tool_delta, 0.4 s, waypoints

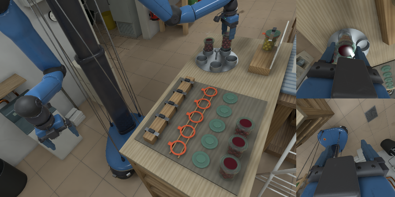R -470 584 365, 0 100 0, -86 0 -52, 94. L 371 585 973, 6 100 1, 26 0 -96, 65. Base. Camera 719, -14 73 67, 98 19 0

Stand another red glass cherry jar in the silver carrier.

R500501500 L500498503501501499491 B500500500
